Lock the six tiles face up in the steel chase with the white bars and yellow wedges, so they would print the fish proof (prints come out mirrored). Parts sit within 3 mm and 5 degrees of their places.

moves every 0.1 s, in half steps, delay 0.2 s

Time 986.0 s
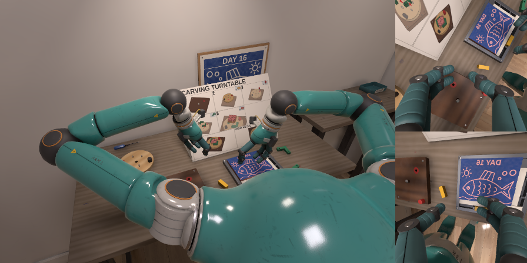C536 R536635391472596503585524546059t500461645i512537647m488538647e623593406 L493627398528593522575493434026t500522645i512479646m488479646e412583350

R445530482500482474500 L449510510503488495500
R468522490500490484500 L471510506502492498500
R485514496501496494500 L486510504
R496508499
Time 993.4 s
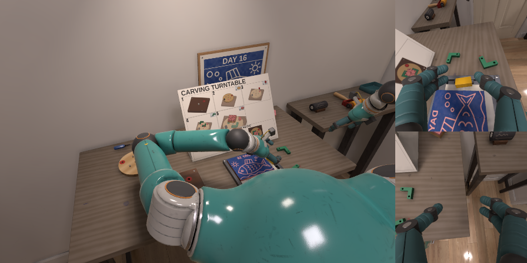C536 R638629431491586549595493530069t500456646i512543646m488543647e677570337 L566643410568560542537522410048t500533645i512468646m488468646e452616390

hold
L498508502498498498500
L498516502495498497500
L498520502
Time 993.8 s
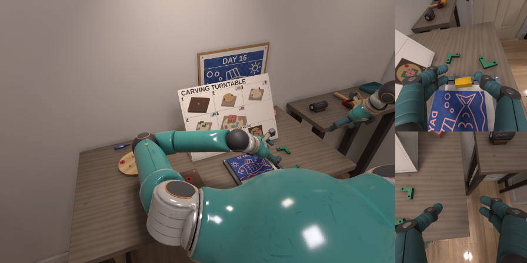C536 R638629431491586549595493530069t500456646i512543646m488543647e677570336 L566643410568560543537522410048t500533645i512468646m488468646e452616390

L498522502498500498500
L498524502
L500522500
L500520498
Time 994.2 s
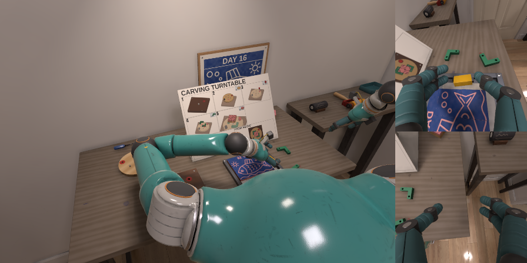C536 R638629431491586549595493530069t500456646i512543646m488543647e677570337 L565647410569559542538519410048t500533645i512468646m488468646e451620389

L500516500
L500512500
L500508500
L500504500
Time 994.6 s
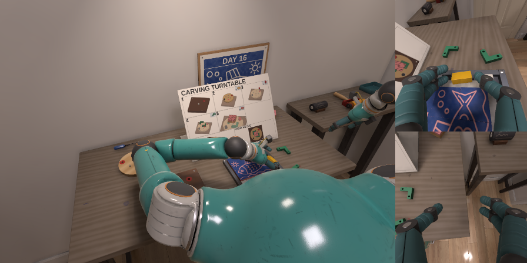C536 R638629431491586549595493530069t500456646i512543646m488543647e677570337 L565651410569559542538519410048t500533645i512468646m488468646e451623388

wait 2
Lt500495500i500505500m500505500
hold
L502500500t500495500i500505500m500505500
Lt500499500i500501500m500501500
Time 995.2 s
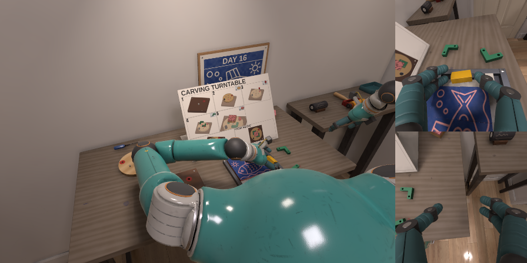C536 R638629431491586549595493530069t500456646i512543646m488543647e677570337 L565652410569559542538519410046t500532645i512469647m488469646e451623387

Lt500491498i500507499m500507499
Lt500498500i500502500m500502500
Lt500492498i500506499m500506499
Lt500484495i500511497m500514496
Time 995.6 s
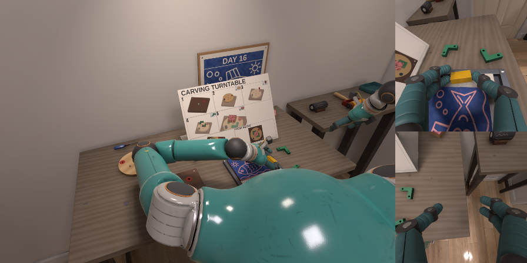C536 R638629431491586549595493530069t500456646i512543646m488543647e677570337 L566652410569559542538519410036t500527645i512474646m488473646e451624388

Lt500482493i500512496m500516495
Lt500489496i500505498m500512496
Lt500493499i500500501m500512498
Lt500497500i500496502m500511498
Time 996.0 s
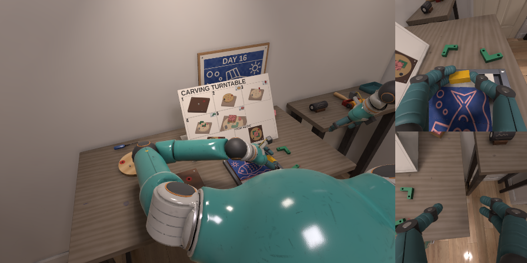C536 R638629431491586549595493530069t500456646i512543646m488543647e677570337 L566652410569559542538519410027t500522644i512485644m488472647e451624388

Lt500498500i500495502m500509499
Lt500498500i500495502m500507499
Lt500499500i500495501
Lt500499500i500496501m500505499
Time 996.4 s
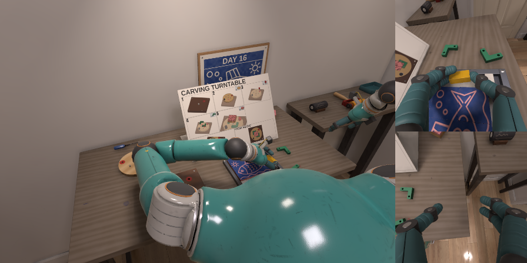C536 R638629431491586549595493530069t500456646i512543646m488543647e677570337 L566652410569559542538519410029t500524645i512483645m488472647e451624388

L500498500
L500494502499500504500t500499499i500498500m500504499
L502490502496500511500
L504490501493500519500i500499500
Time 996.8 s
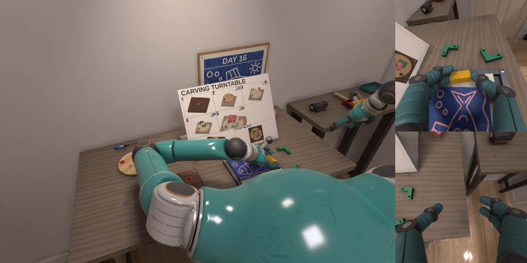C536 R638629431491586549595493530069t500456646i512543646m488543647e677570337 L566652410569559542538519410033t500525646i512478646m488473647e451623388

L507490503490500530500t500498500m500504499
L508492503488498540500t500495499i500502500m500507499
L512494502487498548500t500493498i500504499m500508498
L512494502485500553500i500503499
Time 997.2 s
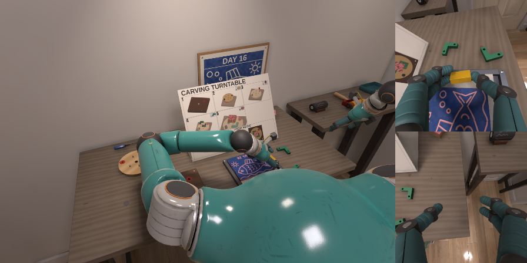C536 R638629431491586549595493530069t500456646i512543646m488543647e677570337 L566650411560570538535520409034t500526645i512477646m488473647e457615393

L513494504483500553500t500496499i500501500m500506499
L513496504483500551500t500497500i500498501m500505499
L513496504483500551500t500498500m500504499
L513496504483500551500t500498500i500498500
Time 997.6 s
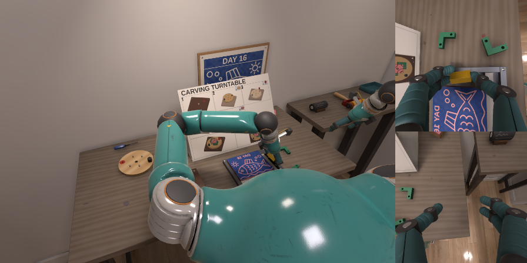C536 R638629431491586549595493530069t500456646i512543646m488543647e677570337 L568650411529591529528521406032t500525645i512480645m488474647e477600399

L512496502481500551500t500498500
L512498502483500549500m500503499
L511498504486500542500i500499500e597470470
L509498505489500532500t500498499e581472470
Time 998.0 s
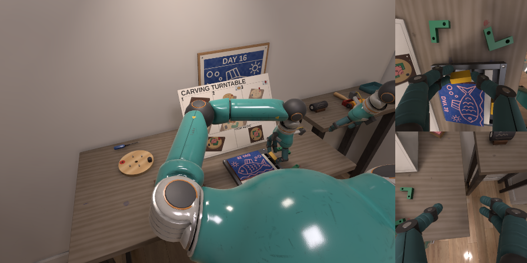C536 R638629431491586549595493530069t500456646i512543646m488543647e677570337 L570649412492598516520517403034t500526646i512478646m488474647e500591398

L505498503493500521500e555478476
L502500502498500512500
Lm500504499
L500500500500500500500t500495499i500502500m500506499
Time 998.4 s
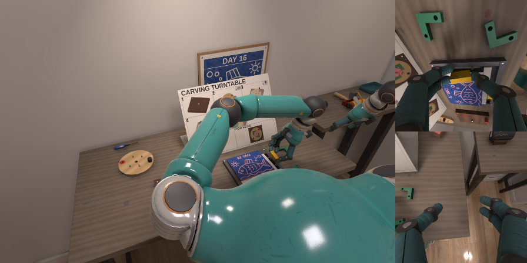C536 R638629431491586549595493530069t500456646i512543646m488543647e677570337 L571649412468594506516512402034t500526646i512477646m488473647e517586392

Lt500494499
Li500503500m500506499
L500504500500502498500t500496499i500501500m500505499
L498510500502504498500t500498499i500499500
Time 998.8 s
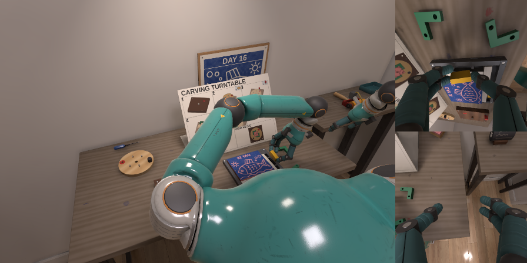C536 R638629431491586549595493530069t500456646i512543646m488543647e677570337 L571649412466594506515512402033t500526646i512478646m488473647e519586391

L496512501502506498500m500504499
L496510501i500498500
L498508500t500498500
L498506498
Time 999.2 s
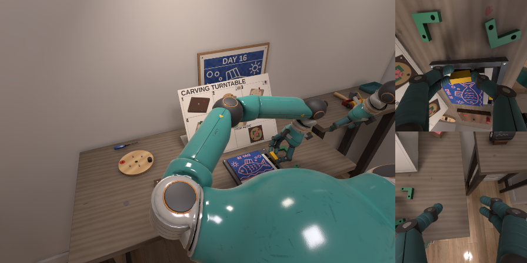C536 R638629431491586549595493530069t500456646i512543646m488543647e677570337 L571650412467594508513513402033t500526645i512479646m488473647e517586392

L498506498m500505499
L500506500m500504499
L502504498
L501502496
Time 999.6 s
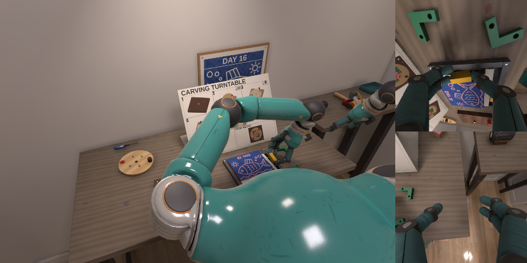C536 R638629431491586549595493530069t500456646i512543646m488543647e677570337 L570652412467594508513513402034t500526646i512477646m488473647e517587392

L501502496496500499500
L500502500489500496500t500498499i500499500m500503499
L499502504483500492500m500503500
L497504507481500493500
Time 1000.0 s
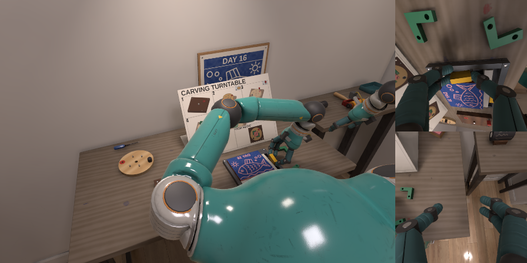C536 R638629431491586549595493530069t500456646i512543646m488543647e677570337 L570653411468594507513512401034t500526646i512477646m488473647e517588392

L497504507483500494500t500497499i500501500m500505499
L499506504489500496500t500494499i500503500m500507499
hold
Lt500493499m500506499
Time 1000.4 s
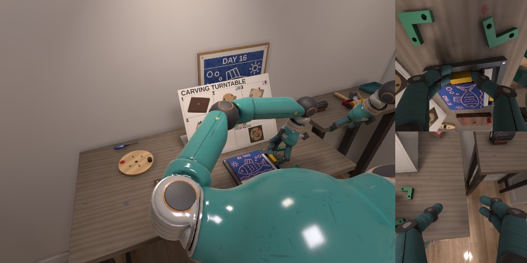C536 R638629431491586549595493530069t500456646i512543646m488543647e677570337 L570653412472596495513498401034t500527645i512477646m488474647e515590393

L500504500498500500500t500495499m500505499
Lt500496499i500499500m500504499
Lt500497499i500498500
Lt500498500i500499501m500502500
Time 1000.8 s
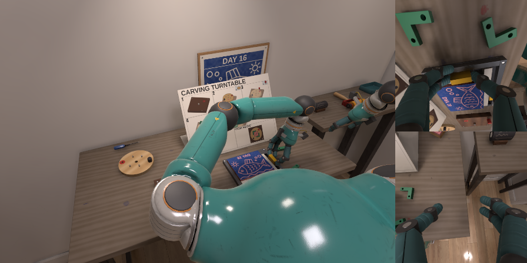C536 R638629431491586549595493530069t500456646i512543646m488543647e677570337 L570653412473596493513496401032t500526646i512479646m488474647e515591393

L500502500t500499500i500500501m500501500
Lt500501500i500499500m500499500
Lt500503500i500497500m500497500
L500496500t500504500i500495500m500496500
L500484500t500505500i500490501m500494500
L500476500i500491501m500497500
L500474500
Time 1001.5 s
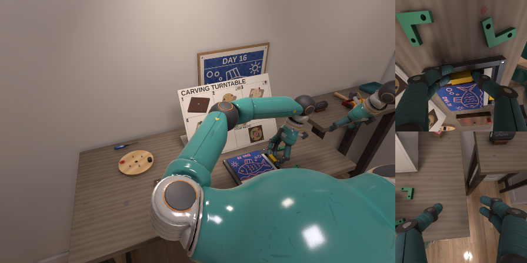C536 R638629431491586549595493530069t500456646i512543646m488543647e677570337 L570653412473596492513496401040t500530646i512476646m488471647e515591393

L500480500
hold
hold
hold
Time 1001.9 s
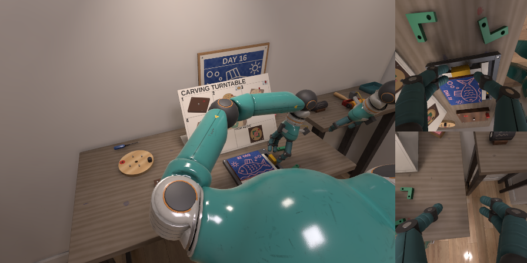C536 R638629431491586549595493530069t500456646i512543646m488543647e677570337 L570648412473596492513496401047t500533646i512469647m488468647e515588393

L498500500504490499500t500491500i500509500m500509500
L498500500508478497500t500487500i500512500m500513500
L496498501511460494500t500487500i500512500m500513500
L496498499515446492500t500494498i500504499m500504499
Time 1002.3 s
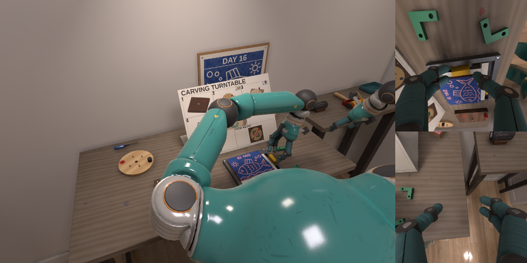C536 R638629431491586549595493530069t500456646i512543646m488543647e677570337 L570648412474596493518498402039t500528646i512473647m488472647e514588393

L496498499517436491500t500484494i500512496m500512496
L496500499517434491500t500495499i500504499m500504499
L496498501515432490500t500489496i500509497m500510497
L494498501513430490500t500506503i500497502m500497502
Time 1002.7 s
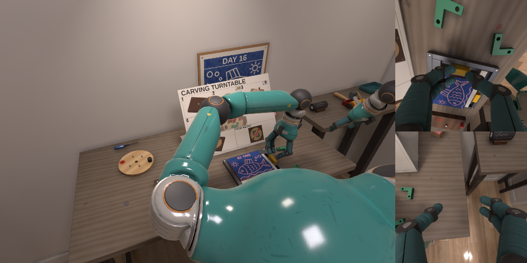C536 R638629431491586549595493530069t500456646i512543646m488543647e677570337 L569648412482598495556506417011t500513643i512485645m488485645e509587395

L494498499510430488500t500507503
L496500499510430488500
L494500499508430489500
L494500499506430489500
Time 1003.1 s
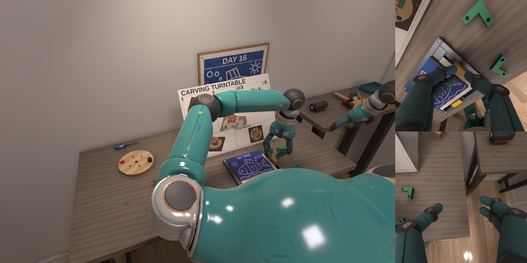C536 R638629431491586549595493530069t500456646i512543646m488543647e677570337 L568647412492600498590506457015t500516645i512484646m488485646e501586397

L496498499504432487500
L496498499502434488500
L496502501502442488500e472494502
L496506501501454490500
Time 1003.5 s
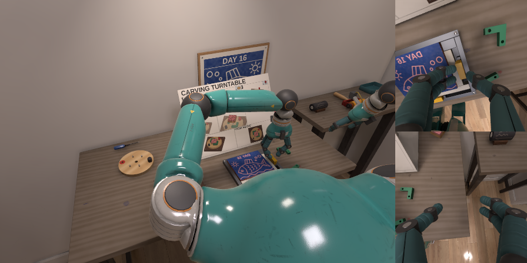C536 R638629431491586549595493530069t500456646i512543646m488543647e677570337 L568647412501600500600499507017t500518646i512483646m488483647e494585398

L498508500499474494500
L500508500500490498500
L500504500500496500500
hold
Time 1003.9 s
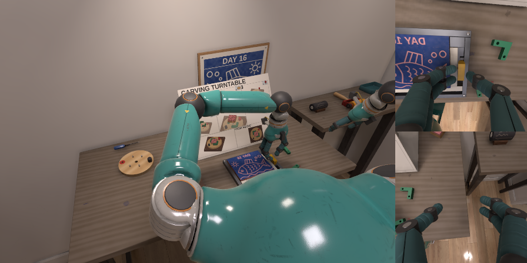C536 R638629431491586549595493530069t500456646i512543646m488543647e677569337 L567649412507600502594493534017t500518646i512483647m488483647e490585398

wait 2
Lt500495500i500505500m500505500
hold
Lt500495500i500505500m500506500
Lt500495500i500505500m500506500
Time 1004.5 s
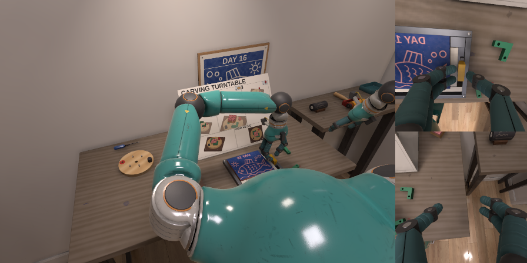C536 R638629431491586549595493530069t500456646i512543646m488543647e677569337 L567649412507600502593493535016t500517646i512484647m488484647e490585398

Lt500495500i500505500m500506500
Lt500495500i500505500m500506500
Lt500495500i500505500
Lt500498499i500501499m500502499
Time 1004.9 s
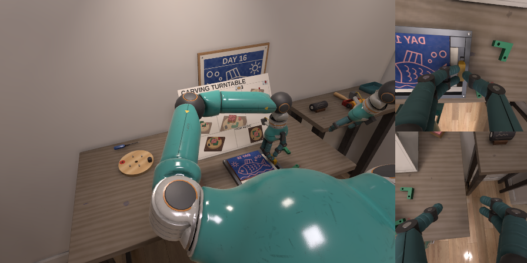C536 R638629431491586549595493530069t500456646i512543646m488543647e677569337 L567649412507600502593493535002t500510646i512490647m488491647e490585398

Lt500496497i500503498m500504497
L502502502498500498500
L502504502496500499500
L502508500t500501501i500501500m500501500
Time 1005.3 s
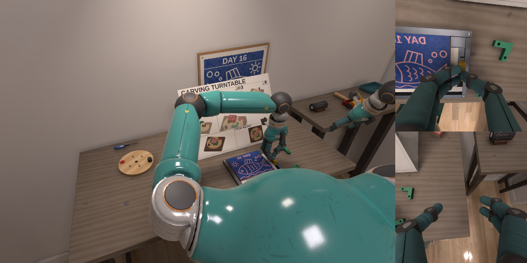C536 R638629431491586549595493530069t500456646i512543646m488543647e677570337 L567649412507600502593493535000t500505645i512493646m488494646e490585398

L502514500t500501501
L500518500
L500524498t500497498i500503499m500502499
L500524498t500495497i500504498m500503499
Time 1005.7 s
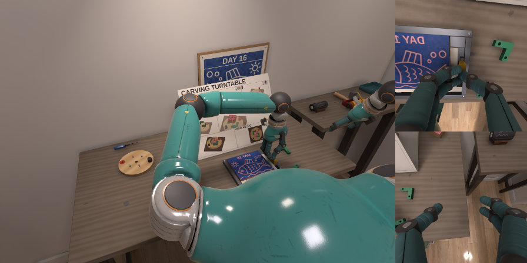C536 R638629431491586550595493530069t500456646i512543646m488543647e677569337 L567649412507600500593493535000t500506644i512493646m488496645e490586399

L500526498t500495497i500505498
L500526498t500495498m500503499
L500524498
L502526500
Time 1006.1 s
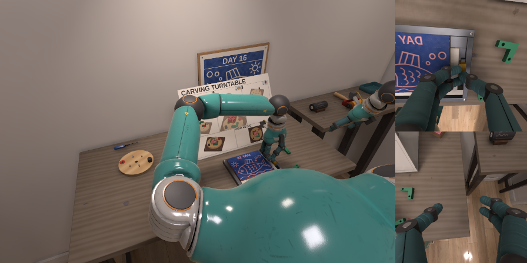C536 R638629431491586549595493530069t500456646i512543646m488543647e677569337 L567652412508600500593493536000t500504643i512493646m488497645e489587399

L502524500
L502516500
L502512500
hold
hold
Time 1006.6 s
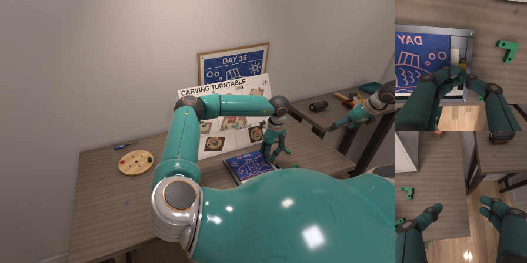C536 R638629431491586549595493530069t500456646i512543646m488543647e677570337 L567652412508600501593493536000t500504643i512493645m488497644e489587399

L502500500
L502488500t500502500i500501499m500498500
L502474502t500511502i500492501m500489502
L500466502t500517502i500487501m500484502
L500478500t500515501i500487501m500486501
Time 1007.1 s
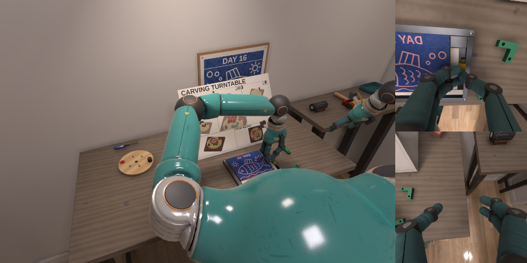C536 R638629431491586549595493530069t500456646i512543646m488543647e677570337 L567651412507600500593493536000t500504643i512493646m488496645e489587399

L500492500
Lt500504500m500496500
hold
L498500498t500505500i500495500m500495500
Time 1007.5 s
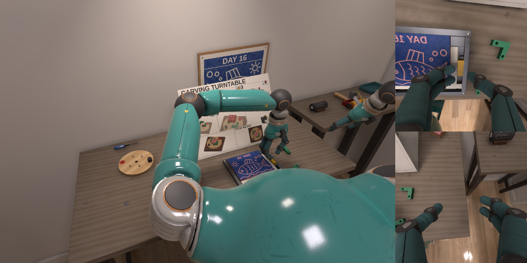C536 R638629431491586550595493530069t500456646i512543646m488543647e677569336 L567647412507600500593493535023t500521645i512480646m488481646e489585398

L491494495500500498500t500513500i500487500m500487500
L482484490501500496500t500520500i500480500m500479500
L467470481503500492500t500517500i500483500m500482500
L451454471504500485500i500489500
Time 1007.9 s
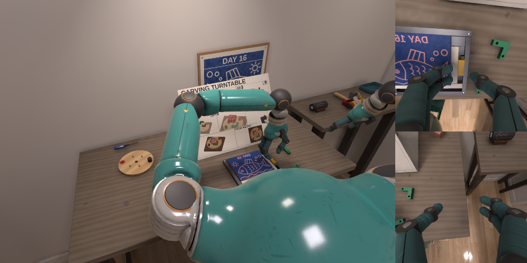C536 R638629431491586549595493530069t500456646i512543646m488543647e677569337 L566646412508600500593493536036t500527645i512474646m488475647e488584398

L431444460505500477500
L416438450504500473500
L407438445506500471500e354484455
L409442445506500471500e353488437
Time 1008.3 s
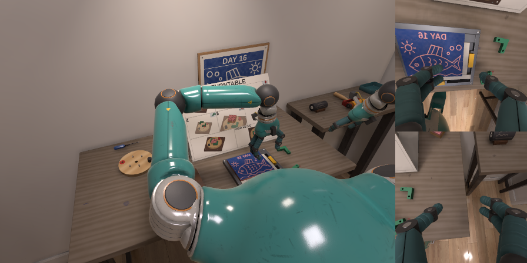C536 R638629431491586549595493530069t500456646i512543646m488543647e677569336 L557637406519598504592481535069t500544645i512458647m488458647e471580396

L420454449504500475500e373494432
L433466459501500482500
L454478472500500488500
L471488484499502494500
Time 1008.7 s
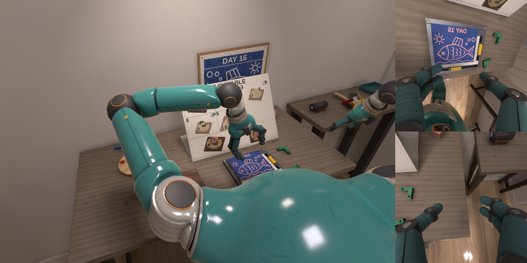C536 R638629431491586549595493530069t500456646i512543646m488543647e677570336 L538624394539592509585461534070t500544645i512457647m488457647e441578384

L487494492
L495498497500500498500
L500500500
hold
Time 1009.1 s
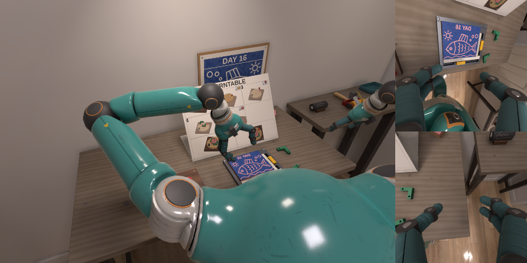C536 R638629431491586549595493530069t500456646i512543646m488543647e677569336 L531621390544589509583455533070t500544645i512457647m488457647e431578376

hold
hold
hold
hold
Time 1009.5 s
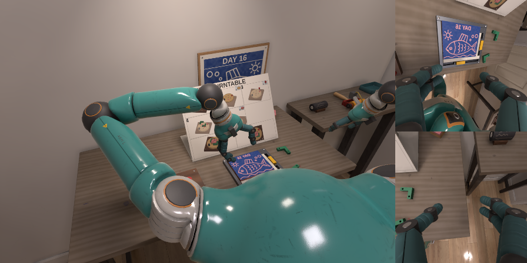C536 R638629431491586549595493530069t500456646i512543646m488543647e677569337 L531621390545589509583455534070t500544645i512457647m488457647e431578376

hold
hold
hold
hold
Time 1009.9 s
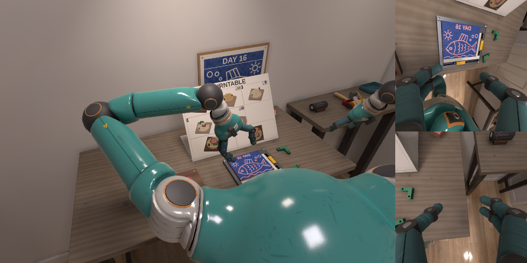C536 R638629431491586549595493530069t500456646i512543646m488543647e677569337 L531621390545589509583455534070t500544645i512457647m488457647e431578376

hold
hold
hold
hold
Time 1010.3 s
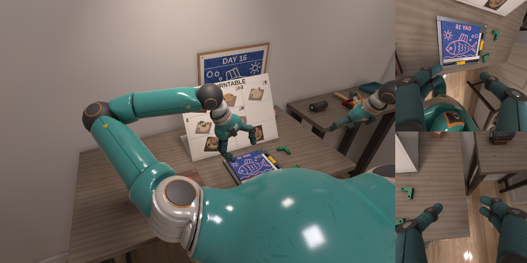C536 R638629431491586549595493530069t500456646i512543646m488543647e677569337 L531621390545589509583455534070t500544645i512457647m488457647e431578376

done
